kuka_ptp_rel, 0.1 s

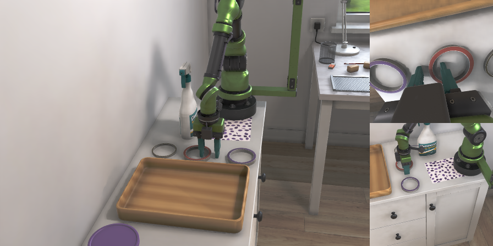R joints -6 26 -15 123 3 37 -28, 339 -43 815, 0 0 -100, 0 -100 0, 40. Camera 1457 169 1558, -85 -22 -48, -22 97 -6

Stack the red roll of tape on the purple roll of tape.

GRIP(0.2)
